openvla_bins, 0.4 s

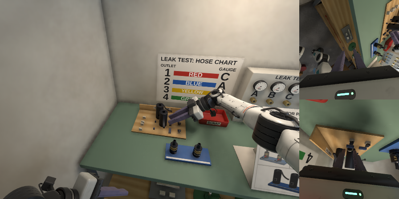R 116 107 748, -76 45 47, -17 55 -81, 31. L -91 316 435, 53 45 72, 32 -89 33, 35. Base. Camera 553, 0 -83 -56

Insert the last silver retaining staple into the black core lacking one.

128 128 128 128 128 128 37 128 128 128 128 128 128 69 128 128 128
